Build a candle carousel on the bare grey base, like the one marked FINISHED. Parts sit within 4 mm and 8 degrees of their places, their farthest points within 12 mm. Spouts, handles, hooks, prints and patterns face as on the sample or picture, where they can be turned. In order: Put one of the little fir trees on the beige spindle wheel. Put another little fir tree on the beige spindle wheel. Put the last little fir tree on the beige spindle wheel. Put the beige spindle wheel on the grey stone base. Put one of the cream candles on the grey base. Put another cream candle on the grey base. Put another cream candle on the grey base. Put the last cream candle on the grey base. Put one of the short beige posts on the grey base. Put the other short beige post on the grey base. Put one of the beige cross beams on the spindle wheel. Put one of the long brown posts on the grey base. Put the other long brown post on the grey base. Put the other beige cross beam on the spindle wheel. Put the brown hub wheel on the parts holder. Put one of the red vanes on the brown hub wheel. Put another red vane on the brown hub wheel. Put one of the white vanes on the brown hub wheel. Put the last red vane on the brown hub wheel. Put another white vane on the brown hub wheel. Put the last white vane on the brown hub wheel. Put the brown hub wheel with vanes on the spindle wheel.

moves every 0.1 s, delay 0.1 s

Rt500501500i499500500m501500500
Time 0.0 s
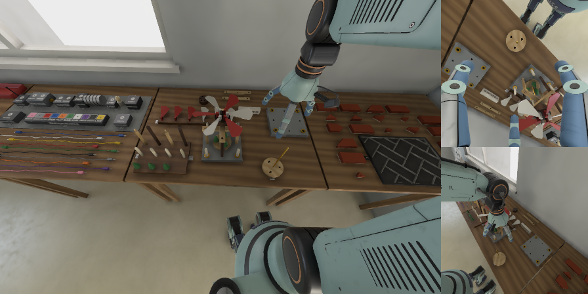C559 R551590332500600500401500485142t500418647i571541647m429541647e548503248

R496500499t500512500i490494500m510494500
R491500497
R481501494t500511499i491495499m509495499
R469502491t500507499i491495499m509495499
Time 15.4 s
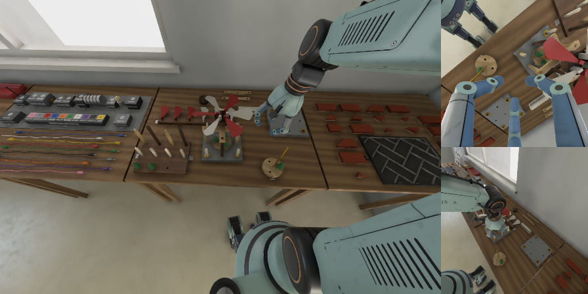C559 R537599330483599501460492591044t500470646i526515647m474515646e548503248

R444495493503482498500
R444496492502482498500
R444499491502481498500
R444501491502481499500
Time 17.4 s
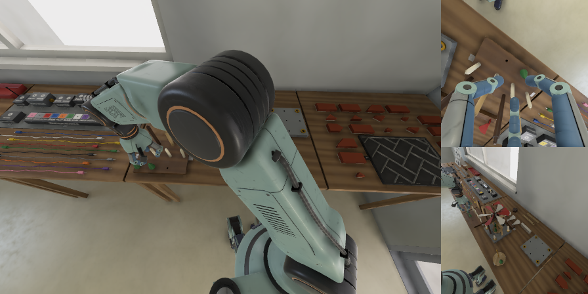C559 R424635316500600500400500490044t500470646i526515647m474515646e493536280

R484527502
R491517502501498501500
R496508501501499501500
R499502500
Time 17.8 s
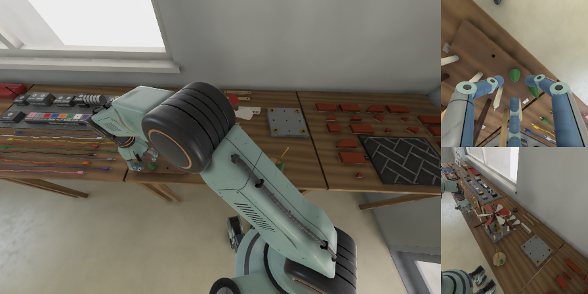C559 R418645317500600500401500485044t500470646i526515647m474515646e488543282

hold
hold
R500504500
R500509500
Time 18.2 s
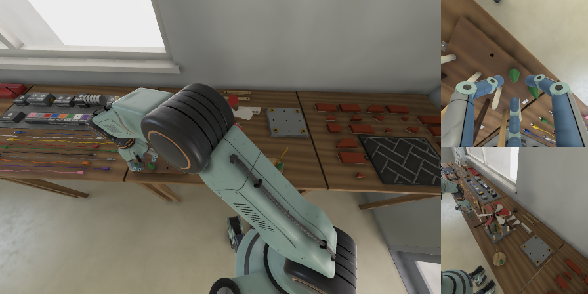C559 R417645317500600500401500485044t500470646i526515647m474515646e488543282

R500516500
R500521501499500500500
R500524501
R500523500
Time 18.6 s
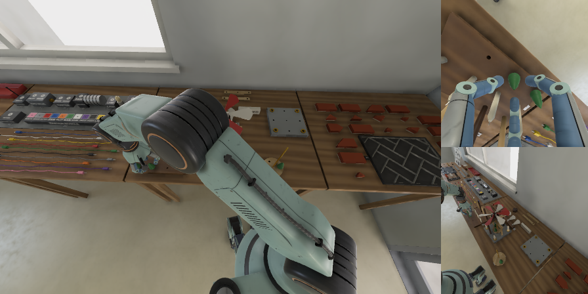C559 R417654317500600499401500486044t500470646i526515647m474515646e485547283

R500518500
R501512500
hold
R500502500
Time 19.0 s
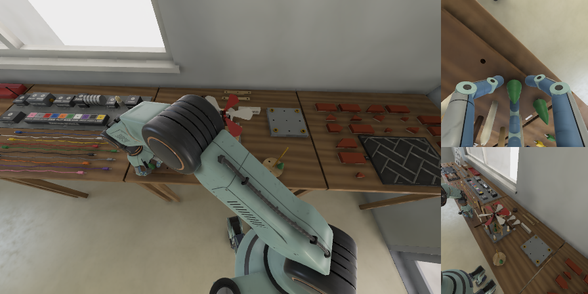C559 R418660317500600499401500485044t500470646i526515647m474515646e484550284

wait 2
Rt500504500i495497500m504498500
hold
Rt500504500m504498500
Rt500504500i495497499m504498500
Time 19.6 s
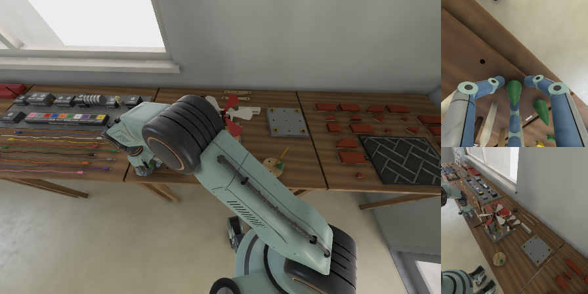C559 R417660317500600499401500485037t500473646i522513647m477514646e484550284

Rt500504500i495497500m504498500
Rt500504500m504498500
Rt500504500i496498500m504497500
Rt500504500i495497500m504497500
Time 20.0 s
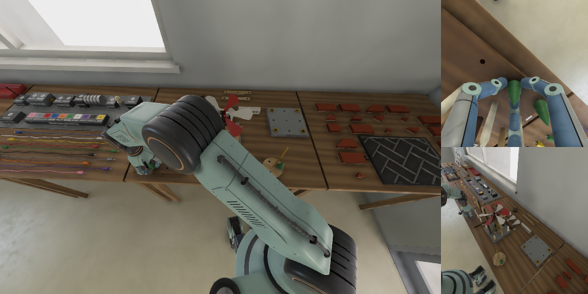C559 R417660317500600499401500485027t500478646i517510647m481511646e484550284

Rt500504500m504497500
Rt500499500i500499500m504498500
Rt500502499i496497497m504498498
Rt500506497i491495495m507496496
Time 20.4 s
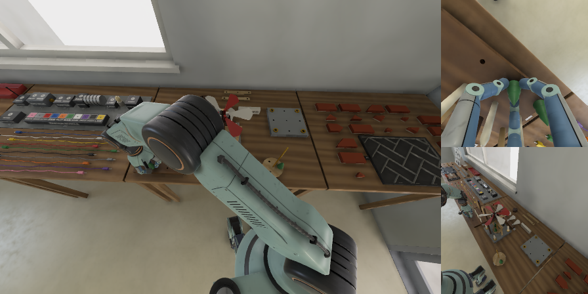C559 R417660317500600499401500485022t500480647i515509648m483510647e484550284

Rt500505498i493497497m505497497
hold
Rt500504499i495496498m504497498
Rt500505498i495495497
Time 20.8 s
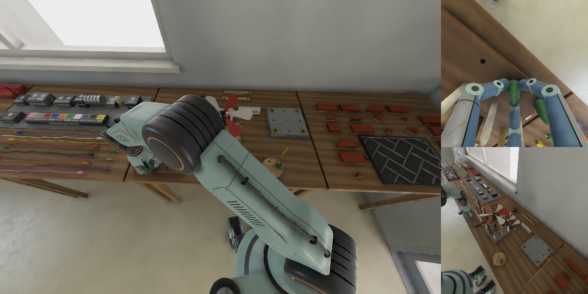C559 R417660317500600499401500485018t500481646i513508646m486509646e484550284

Ri494495497m505496497
R500500500
R500495500
R501490500
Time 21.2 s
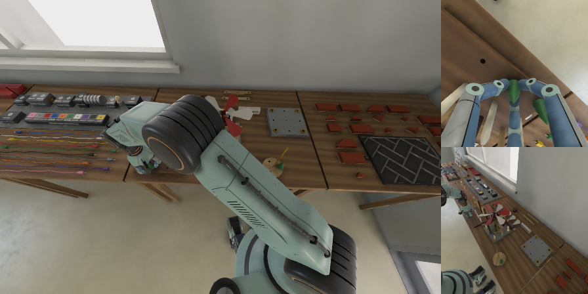C559 R417659317500600499401500486017t500482646i513508646m486508645e484549284

R504487499t500503499i497497498m502498499
R508487498
R519485496
R531483493499499499500
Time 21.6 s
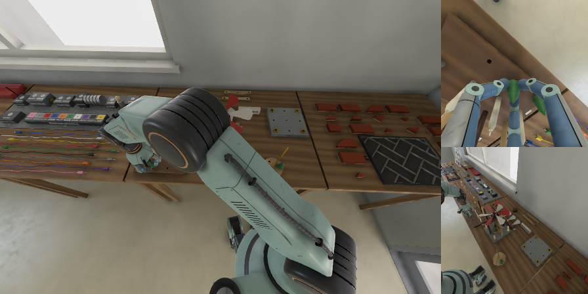C559 R420654316500600500401500485018t500481646i513507646m485508646e486546283

R542480490
R549478489498498499500
R553478488498498498500t500505498i496497498m504497498
R554479488498498498500i495497498m505496498
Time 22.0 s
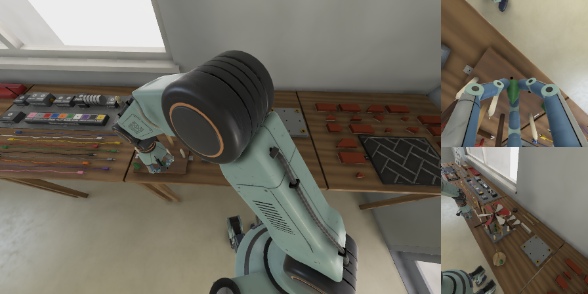C559 R442644311501600498401500483018t500481646i513507646m485508646e503528279

R553481488497497498500t500506498
R554482488497497498500
R554483488496497498500i495496497
R555484489496496498500t500505498m506496497
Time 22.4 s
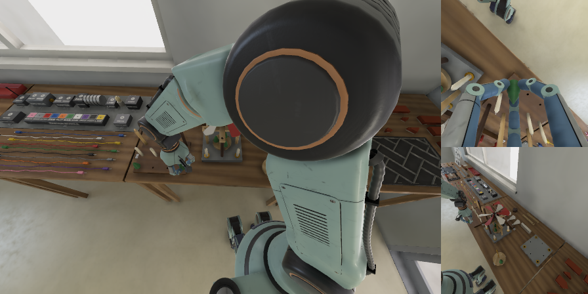C559 R465636306502600494402501479018t500482646i513507646m485508646e519516273

R556486490497496497500
R556487491497497497500
R556488493496497498500
R556490496496496498500
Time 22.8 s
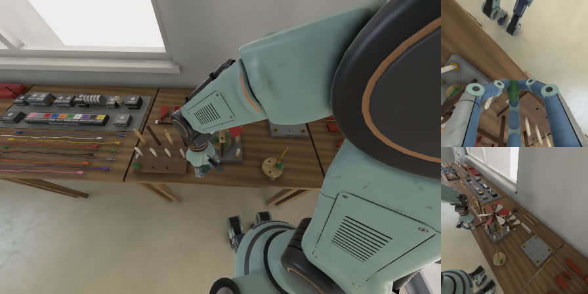C559 R486630302505599490403502474017t500482646i513507646m485508646e531510268

R557492500496496498500
R558493503496496497500
R557494508497496497500
R556496513497497498500
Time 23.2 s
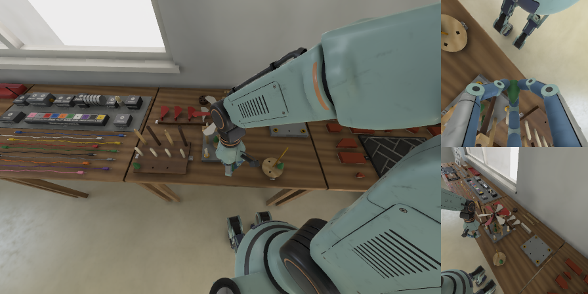C559 R514627303508598484405502468017t500482646i513507646m485508646e545505258

R554499520497497498500
R553501525497497498500
R550504529497497498500i495498498m506497497
R548509532498497498500
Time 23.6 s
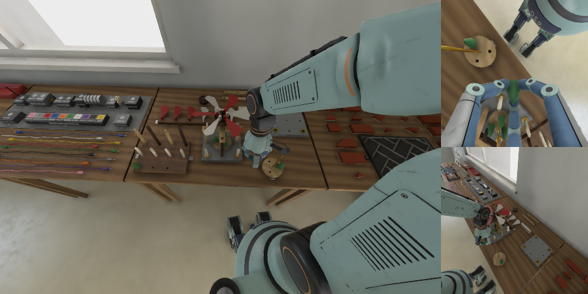C559 R537627312509598480407501464017t500482646i513507646m485508646e546506262

R544518531498497498500
R539526528498498498500
R528529521499498498500
R517530513
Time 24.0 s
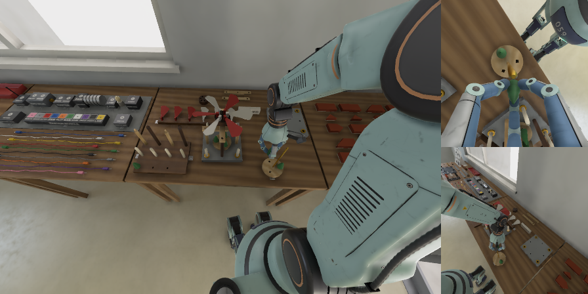C559 R553637323511597477408501461018t500482646i513507646m485508646e547512277

R509527506
R506525501
R503521499t500504498i496498498m505497498
R501516499500499500500t500503498i497499499m504498498
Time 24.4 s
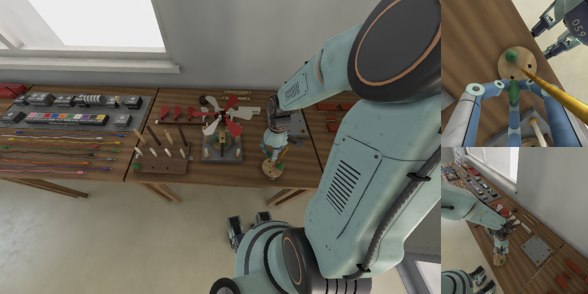C559 R556647324512597477408502461018t500482646i513507646m485508646e548515284

R500508500
hold
R500500500t500503499
hold
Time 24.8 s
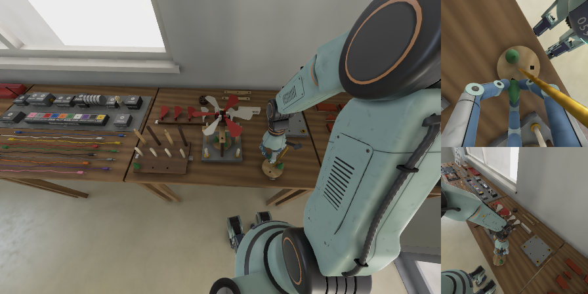C559 R556650324512597477408502460018t500482645i514508646m485508646e548517288

R500501500500501500500
R500503501500503500500
R500506501500504500500
R500506501500503500500
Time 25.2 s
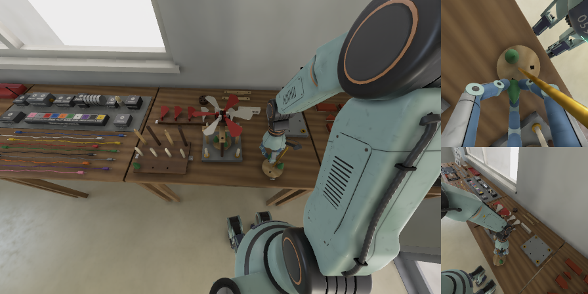C559 R556651324511597477407502463018t500482646i514508646m485508646e548518289

R499505501
R499504500
R500504500
R501504499
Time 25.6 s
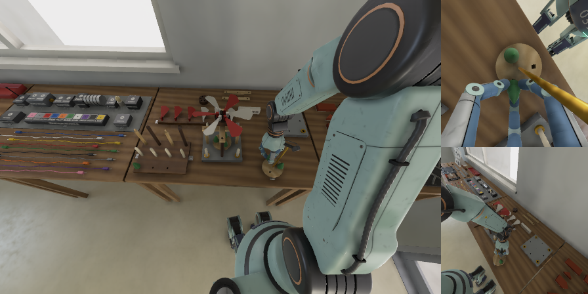C559 R556653324511597476407502464018t500482646i514508646m485508646e548519290

R501503498
R501503497
R501503497
hold
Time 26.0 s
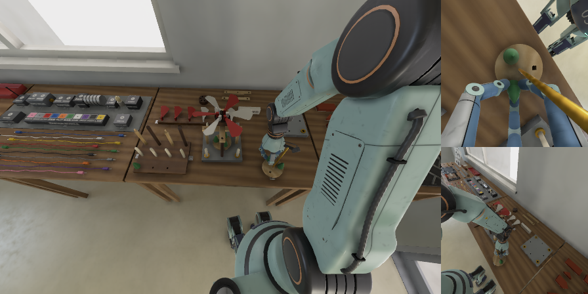C559 R556654324511597477407502464018t500482646i514508646m485508646e548519291

hold
Rt500504498i495498498
Ri495497497m506497498
Ri496498498m505498498
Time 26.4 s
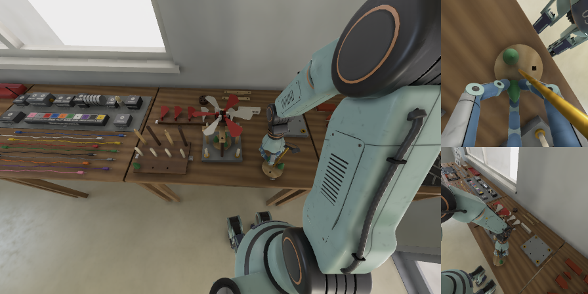C559 R556655323511597477407502464018t500482645i513508646m485509646e548519291

Rt500501500i499499500m502499500
Rt500498500i501501500m499500500
Rt500496500i503502500m497502500
Rt500495500i505502500m496503500
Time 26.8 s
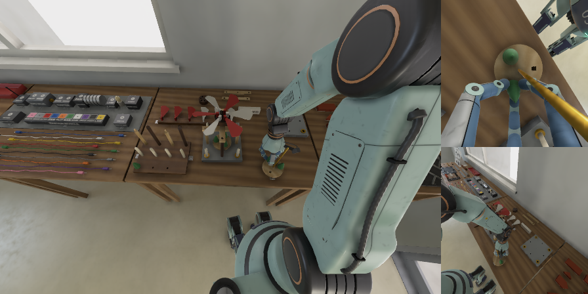C559 R556655323511597477407502464020t500481646i514509647m484509646e548519291

Rt500492501i509505500m493505500
Rt500495501m495503501
Rt500497501i505503500
hold
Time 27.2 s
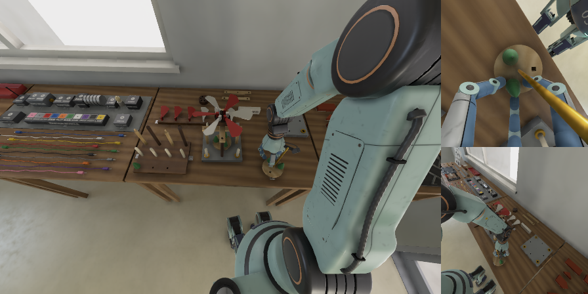C559 R557655323511597477407502464036t500474646i523513646m478513646e548520291

hold
Rm499500500
hold
hold
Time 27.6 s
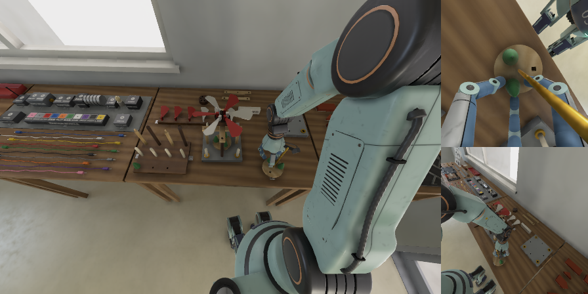C559 R556655323511597477407502464037t500474647i523514647m477513647e548520291

hold
hold
hold
hold
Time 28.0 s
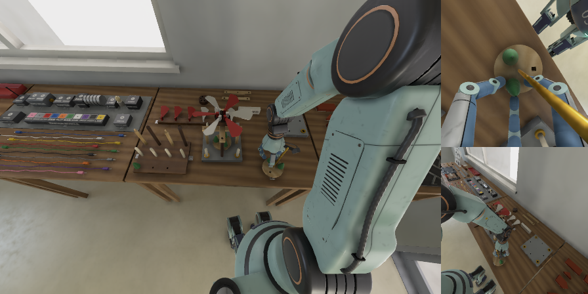C559 R556655323511597477407502464038t500474647i523514647m477513647e548520291

hold
R500494502t500497500i503501500m498502500
R499486503
R497476505t500497500i502501500
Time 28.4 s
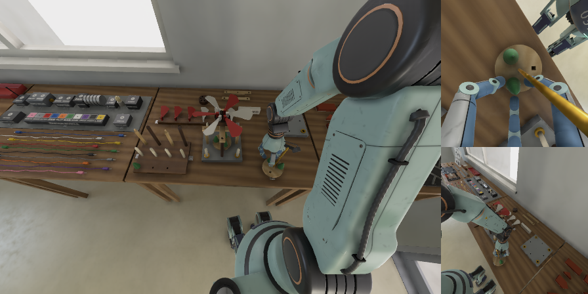C559 R556652324511597477407502464041t500471647i525514647m475514647e548518289

R495467507i501501500
R493459505500499500500m499500500
R490454499500498501500
R484454488501498501500
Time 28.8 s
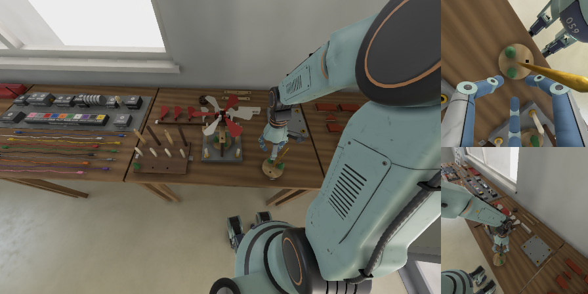C559 R554637326511597477407502463044t500470647i526515647m474515647e548514281

R477457478501497501500
R471463471500496502500
R466470468500496502500
R460478468501496502500
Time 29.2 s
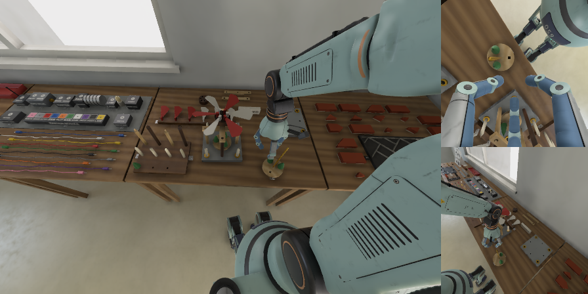C559 R541618315510597480409501458044t500470647i526515647m474515647e547505258

R455484470501495503500
R451490475501495503500
R447494481501494503500
R444498487501494503500
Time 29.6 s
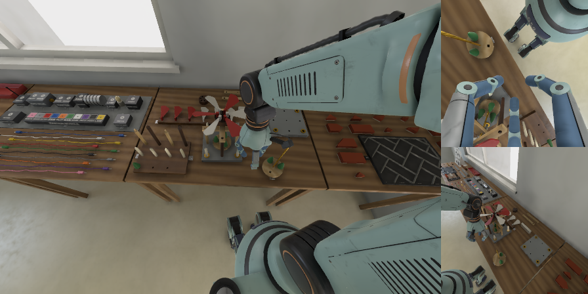C559 R520613304509598484413500451044t500470647i526515647m474515647e550503249

R443502491501494503500
R442504495501494503500
R442506498501494504500
R443509501502494504500
